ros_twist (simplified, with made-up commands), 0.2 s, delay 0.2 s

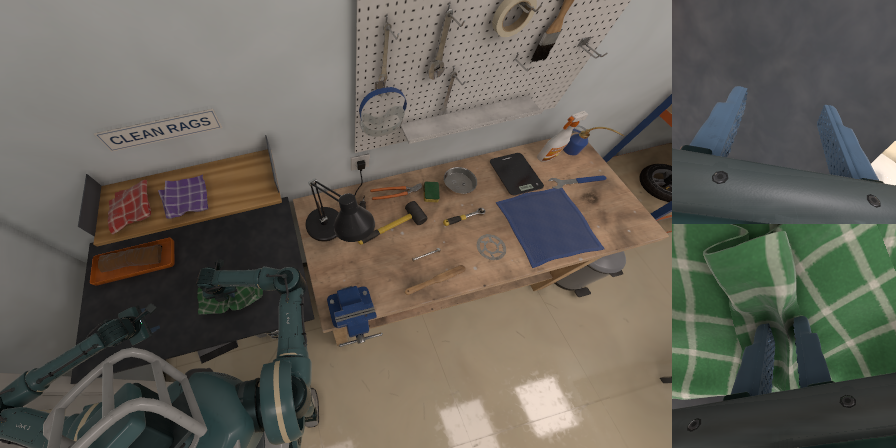R 455 19 19, 1 1 -100, 6 -100 -1, 18. L 395 266 109, 37 2 -93, -89 -29 -36, 60. Base. Camera 30 -377 1218, 47 -6 -88, -20 -98 -4

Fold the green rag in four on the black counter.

right_twist: {linear: {x: -0.006, y: -0.009, z: 0.111}, angular: {x: 0.01, y: 0.00, z: -0.16}}
right_gripper: {position: 0.018}
left_twist: {linear: {x: 0.000, y: 0.000, z: 0.000}, angular: {x: 0.00, y: 0.00, z: 0.00}}
left_gripper: {position: 0.060}
cmd_vel: {linear: {x: 0.000, y: 0.000}, angular: {z: 0.00}}
